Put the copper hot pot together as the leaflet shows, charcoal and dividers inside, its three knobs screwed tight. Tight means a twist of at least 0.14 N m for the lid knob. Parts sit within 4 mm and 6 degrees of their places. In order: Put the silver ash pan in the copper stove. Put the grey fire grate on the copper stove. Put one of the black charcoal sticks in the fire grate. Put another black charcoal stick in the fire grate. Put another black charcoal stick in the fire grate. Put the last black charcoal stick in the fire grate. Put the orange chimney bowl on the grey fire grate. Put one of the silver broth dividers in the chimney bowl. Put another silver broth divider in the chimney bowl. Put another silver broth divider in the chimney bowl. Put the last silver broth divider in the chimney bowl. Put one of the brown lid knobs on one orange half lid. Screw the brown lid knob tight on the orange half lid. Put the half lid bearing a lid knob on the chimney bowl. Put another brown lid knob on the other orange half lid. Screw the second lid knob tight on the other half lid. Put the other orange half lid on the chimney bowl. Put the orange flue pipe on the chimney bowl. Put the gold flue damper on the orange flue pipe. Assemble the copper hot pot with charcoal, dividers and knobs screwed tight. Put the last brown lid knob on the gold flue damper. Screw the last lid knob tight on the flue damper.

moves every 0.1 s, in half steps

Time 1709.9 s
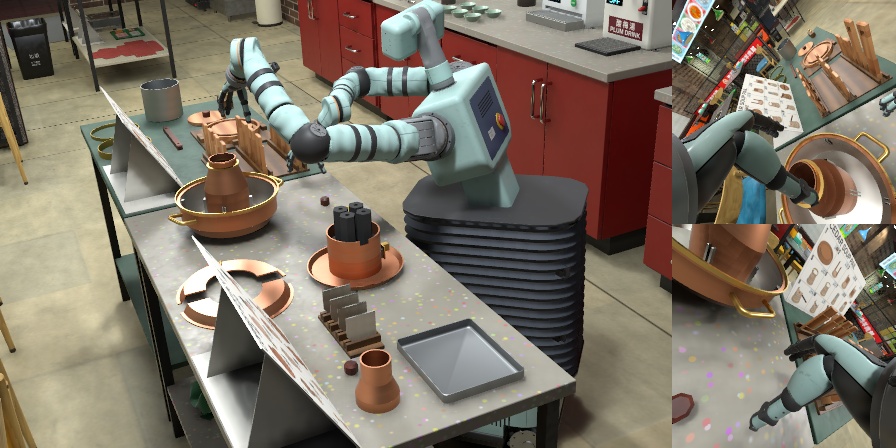C526 R464714782500600500405500532081t513489603i518589604m504590605e506672846 L425660746501600501565500424081t513511603i518411604m503410606e474656678

hold
hold
hold
hold
hold
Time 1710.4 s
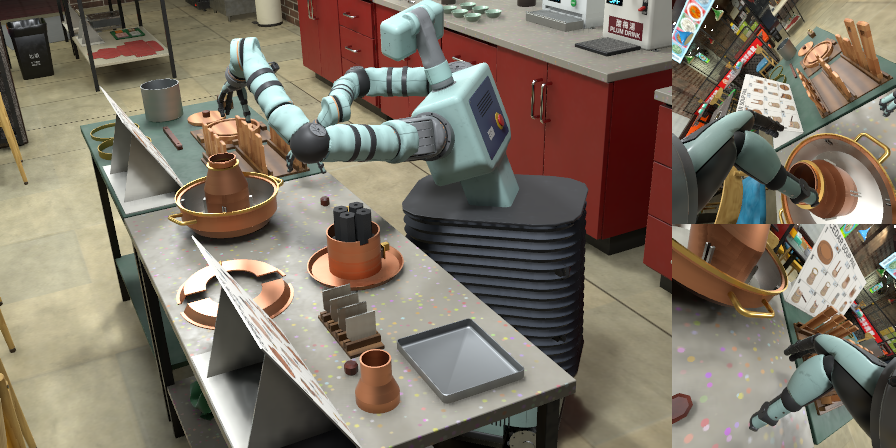C526 R464714781500600500405500532081t513489603i518589604m504590605e506672847 L425660746501600501565500424081t513511603i518411604m503410606e474656678

hold
hold
hold
hold
hold
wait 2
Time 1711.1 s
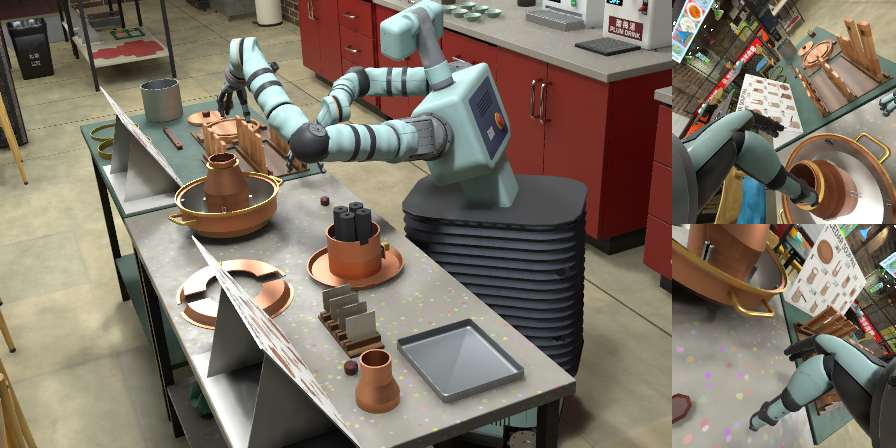C526 R463714782500600500405500532081t513489603i518589604m504590605e506672847 L424660746501600501565500424081t513511603i518411604m503410606e474656678

hold
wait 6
B494505499
B484514498
B475521497
B474521497
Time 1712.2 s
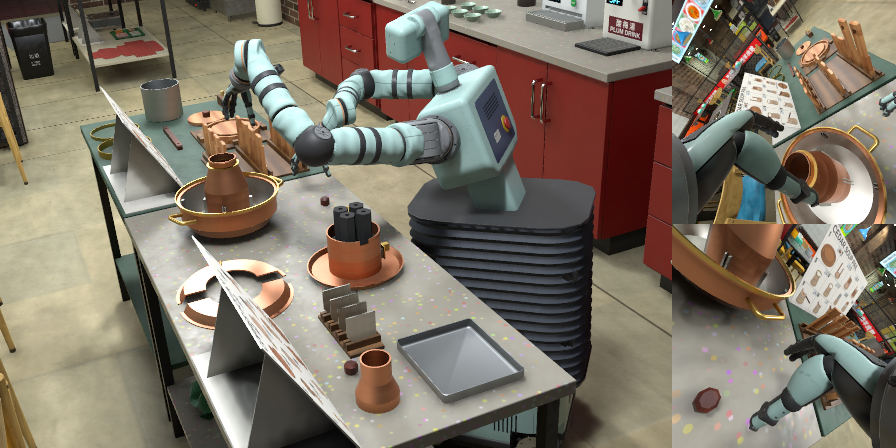C526 R467714776500600499405500532081t513489603i518589604m504590605e510672840 L428660741501600500565500424081t513511603i518411604m503410606e478656671

B480516498
hold
hold
hold
hold
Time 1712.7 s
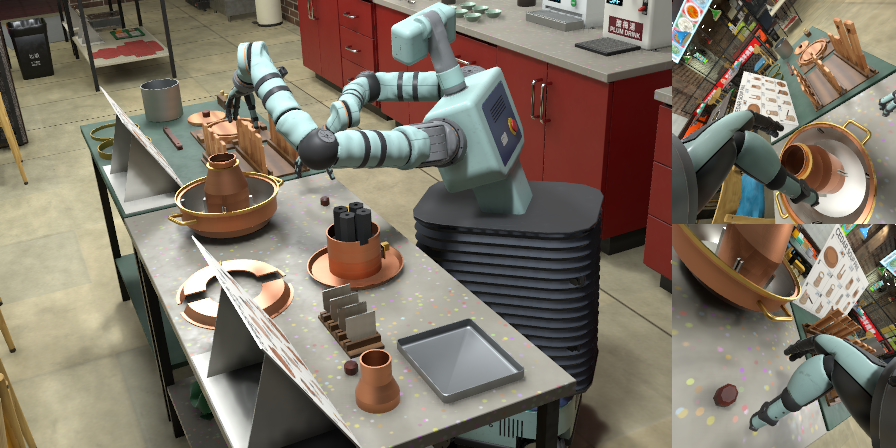C526 R470715771501600499405501533081t513489603i518589604m504590605e513673835 L430661736501600500564499423081t513511603i518411604m503410606e480656667

hold
hold
hold
hold
hold
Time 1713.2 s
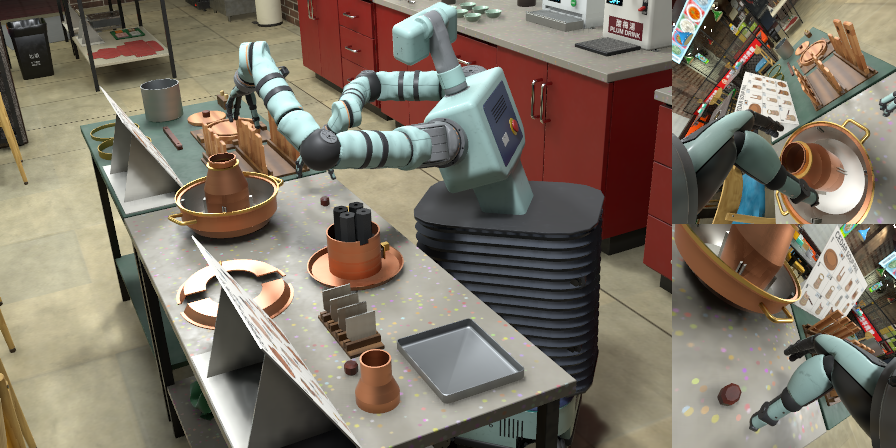C526 R471714770500600500405500532081t513489603i518589604m504590605e513672834 L431660735501600501564500423081t513511603i518411604m503410606e481656666

hold
hold
hold
hold
B502498500
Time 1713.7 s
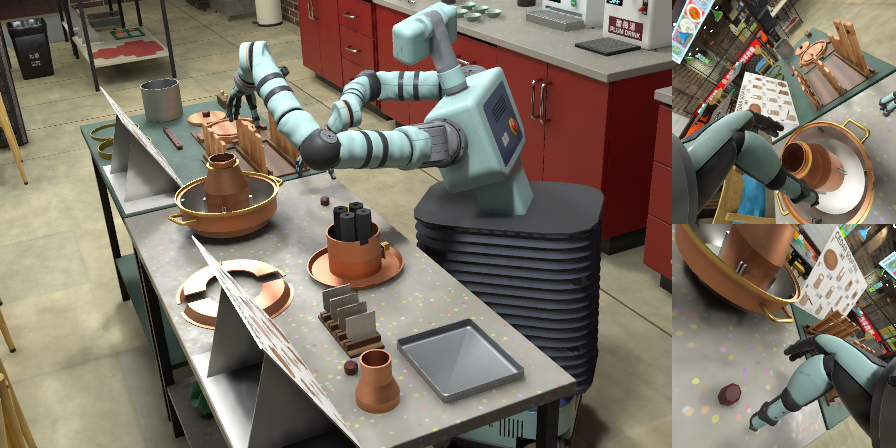C526 R471714770500600500405500532081t513489603i518589604m504590605e513672834 L431660735501600501564500423081t513511603i518411604m503410606e481656666

B510491500
B520482500
B525476499
B524478499
B516486500
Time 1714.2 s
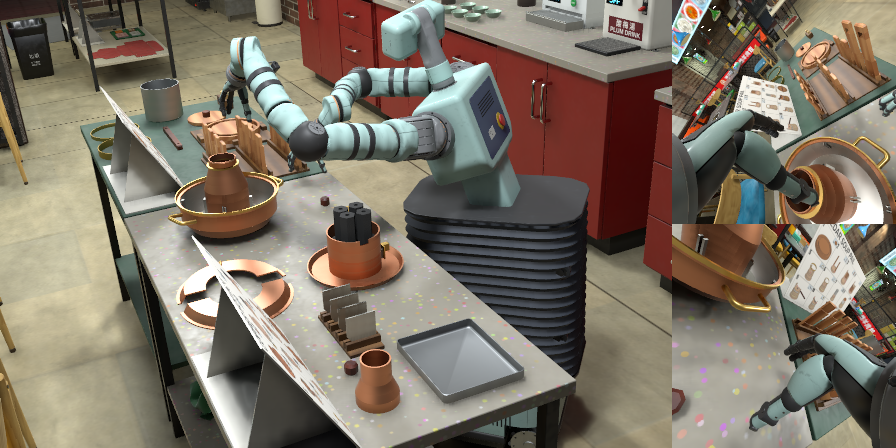C526 R464715785500600499406501533081t513489603i518589604m504590605e508673847 L424661751501600500564499423081t513511603i518411604m503410606e474656679

hold
hold
hold
hold
hold
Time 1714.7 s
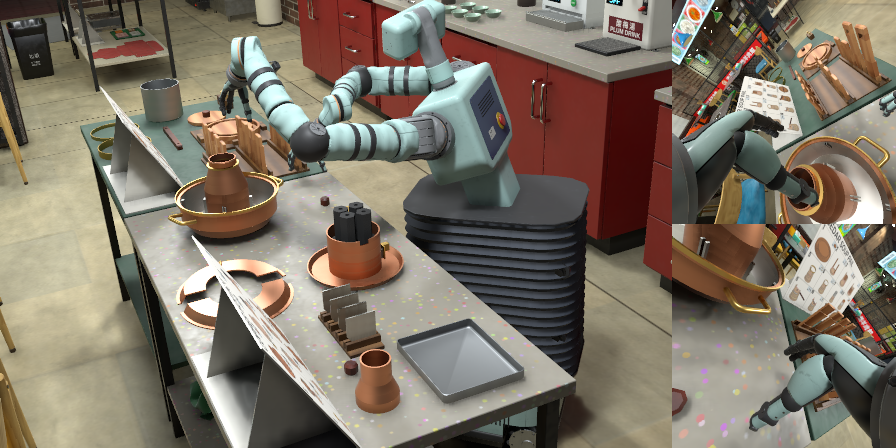C526 R464714784500600500405500533081t513489603i518589604m504590605e507672848 L425660749501600501564500423081t513511603i518411604m503410606e474656680

hold
hold
hold
hold
hold
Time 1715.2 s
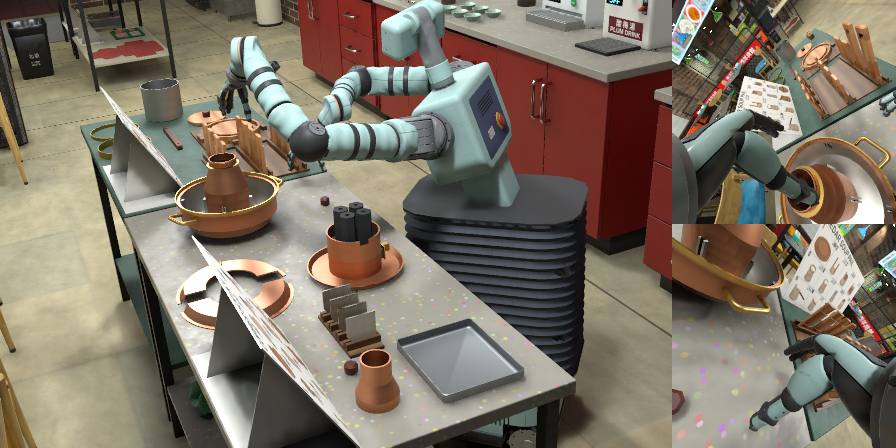C526 R464714784500600500405500533081t513489603i518589604m504590605e507672848 L425660749500600501564500423081t513511603i518411604m503410606e474656680

hold
hold
hold
hold
hold
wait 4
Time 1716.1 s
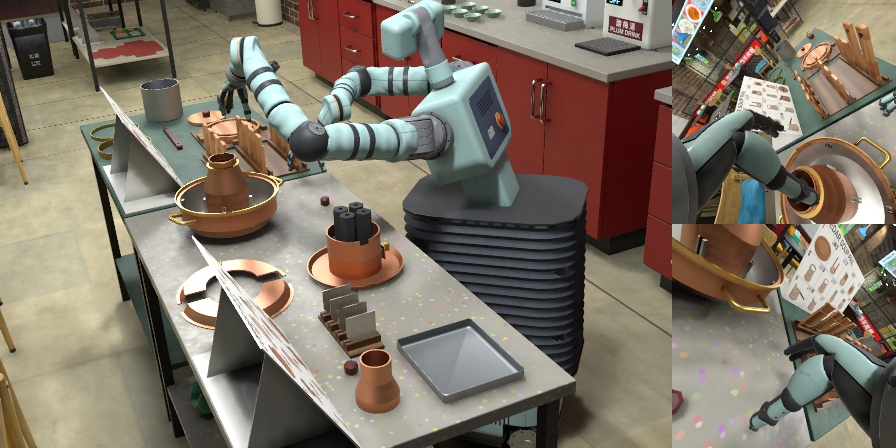C526 R464714784500600500405500533081t513489603i518589604m504590605e507672849 L425660749501600501564500423081t513511603i518411604m503410606e474656680

hold
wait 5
B498502500
B491510500
B482520501
B477525501
